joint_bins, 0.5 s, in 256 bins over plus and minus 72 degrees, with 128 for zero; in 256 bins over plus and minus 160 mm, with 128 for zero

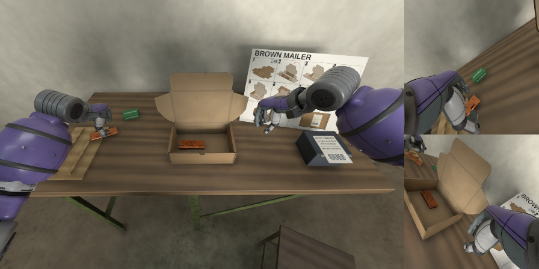R joints 73 55 -45 111 58 -70 19, 532 -200 939, 0 0 -100, 90 43 0, 21, tips 15 29 125, 21 65 126, 4 64 125, -13 65 121. L joints 53 41 -13 96 28 -75 23, 585 352 881, 5 5 -100, -98 -17 -6, 27, tips 16 -18 107, 16 -76 107, 6 -44 75, -10 -40 66. Torso joints 426. Base. Head 0 48. Camera 167 0 1306, 67 0 -74, 0 -100 0

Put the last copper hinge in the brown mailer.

128 128 128 128 128 128 128 54 128 128 128 128 128 128 128 128 128 128 128 128 141 118 121 108 100 121 147 78 128 129 128 128 128 128 128 128 128 128 128 128 128 128 128 128 128 128
